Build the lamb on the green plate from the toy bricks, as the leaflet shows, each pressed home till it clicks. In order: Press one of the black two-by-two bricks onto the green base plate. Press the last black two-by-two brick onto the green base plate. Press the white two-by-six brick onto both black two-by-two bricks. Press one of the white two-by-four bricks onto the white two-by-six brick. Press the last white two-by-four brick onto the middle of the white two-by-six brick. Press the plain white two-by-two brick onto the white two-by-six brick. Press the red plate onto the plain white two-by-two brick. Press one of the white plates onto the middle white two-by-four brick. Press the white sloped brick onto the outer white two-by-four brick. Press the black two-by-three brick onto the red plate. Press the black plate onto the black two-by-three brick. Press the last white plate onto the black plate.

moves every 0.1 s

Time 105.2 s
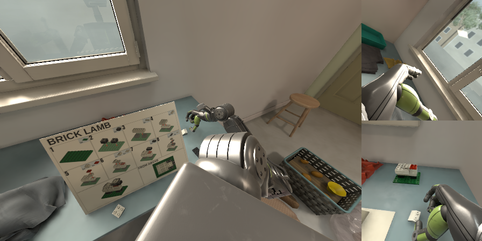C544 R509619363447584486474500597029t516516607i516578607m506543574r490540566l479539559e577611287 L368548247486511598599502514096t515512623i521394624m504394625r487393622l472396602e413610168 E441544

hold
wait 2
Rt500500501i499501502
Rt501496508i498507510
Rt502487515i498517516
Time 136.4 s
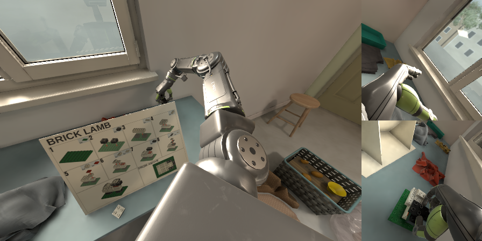C544 R474609402500600500414500449016t518525607i517567608m506545563r490543556l478542550e527541355 L368548247486512598599502514096t515512623i521394624m504394625r487393622l472396602e413610168 E441544

hold
hold
R501499499
hold
R503498498
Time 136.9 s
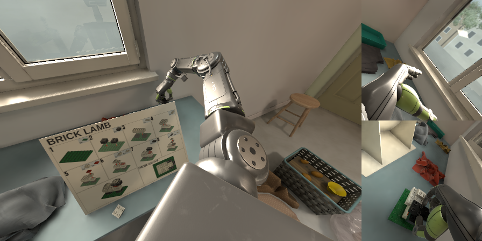C544 R474609402500600500414500449016t518525607i517567608m506545563r490543556l478542550e527541355 L368548247486512598599502514096t515512623i521394624m504394625r487393622l472396602e413610168 E441544

R503498498
hold
hold
R501498497
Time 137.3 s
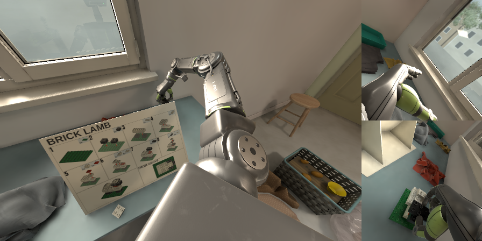C544 R474609402500600500414500449016t518525607i517567608m506545563r490543556l478542550e528541355 L368548247486512598599502514096t515512623i521394624m504394625r487393622l472396602e413610168 E441544

R504495491e515497498
R508491484t498506497e528496496
R513491475
R517494467
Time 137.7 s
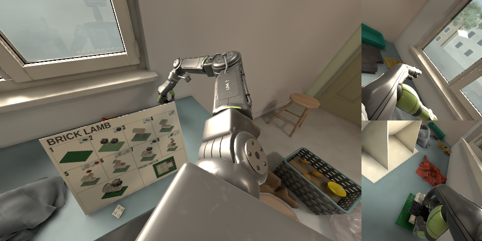C544 R479607394500600501414500449016t516525607i517567608m506545563r490543556l478542550e540540354 L368548247486512598599502514096t515512623i521394624m504394625r487393622l472396602e413610168 E441544

R519499462
R518503460499500500500
R515504463499499500500
R513503469
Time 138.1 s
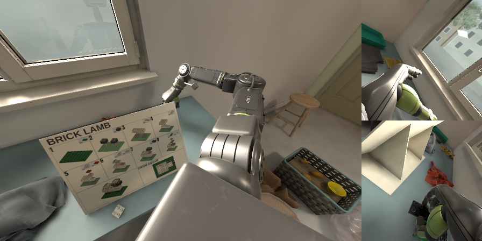C544 R486608379499600500414499449016t516525607i517567608m506545563r490543556l478542550e560556347 L368548247486512598599502514096t515512623i521394624m504394625r487393622l472396602e413610168 E441544

R511502477
R509501484
R504500491
R501499496500500500500
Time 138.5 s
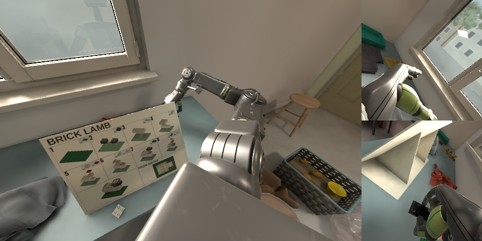C544 R489609373500600500414500449016t516525607i517567608m506545563r490543556l478542550e565570343 L368548247486511598599502514096t515512623i521394624m504394625r487393622l472396602e413610168 E441544

R500499499
hold
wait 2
R499498499t501506498
R498498499
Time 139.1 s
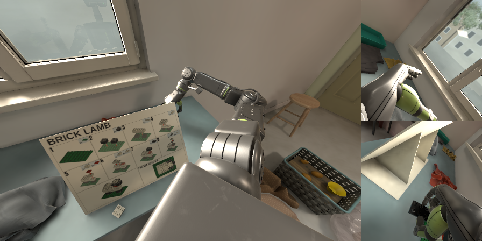C544 R489609373500600500414500449016t516525607i517567608m506545563r490543556l478542550e565570342 L368548247486512598599502514096t515512623i521394624m504394625r487393622l472396602e413610168 E441544

hold
hold
hold
Re499503500
